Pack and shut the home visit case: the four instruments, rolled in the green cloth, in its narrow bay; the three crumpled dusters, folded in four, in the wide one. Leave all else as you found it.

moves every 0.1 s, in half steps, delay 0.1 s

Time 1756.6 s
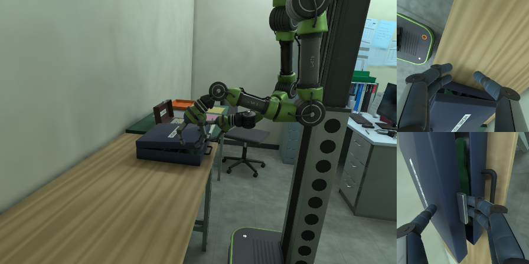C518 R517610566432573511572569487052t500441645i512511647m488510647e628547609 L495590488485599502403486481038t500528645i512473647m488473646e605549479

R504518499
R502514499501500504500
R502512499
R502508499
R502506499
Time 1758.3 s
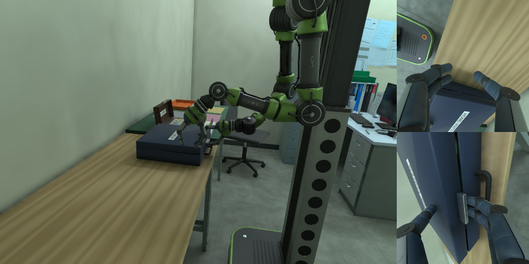C518 R517616566430571511570571487052t500441645i512511647m488510647e626547607 L495590488485599502403486481038t500528645i512473647m488473646e605549479

R500504500
R500504500
R500504500
R502504499
R502504499
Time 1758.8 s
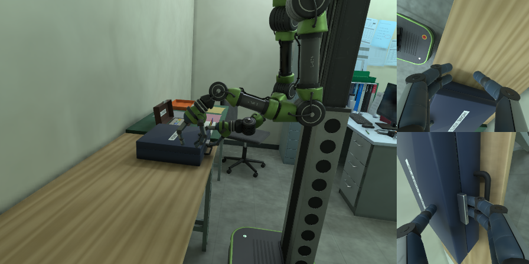C518 R517617566430571511570571487052t500441645i512511647m488510647e625547607 L495590488485599502403486481038t500528645i512473647m488473646e605549479

R502504499
R502506499
hold
R502506499
hold
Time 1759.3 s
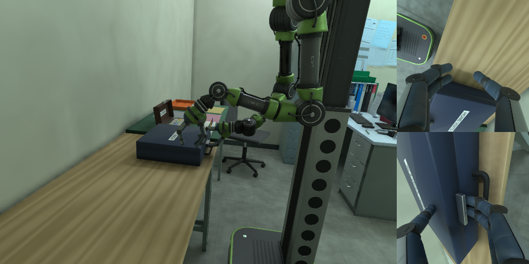C518 R517618566430571511570571487053t500440645i512511647m488510647e625548607 L495590488485599502403486481038t500528645i512473647m488473646e605549479

R500506500t500503501
R500506500t500505501
R500508500t500507502
Rt500509502
Rt500511502
